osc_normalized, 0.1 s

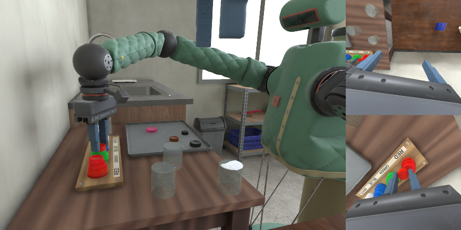R 776 238 90, -1 0 -100, 34 94 -1, 28. L 559 523 334, 0 0 -100, 0 100 0, 110. Camera 621 776 301, -7 -97 -24, -100 6 1

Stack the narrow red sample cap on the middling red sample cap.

[0.012, 0.026, -0.019, -0.001, 0.003, 0.008, 0.58, 0.000, 0.000, 0.000, 0.000, 0.000, 0.000, -1.00]
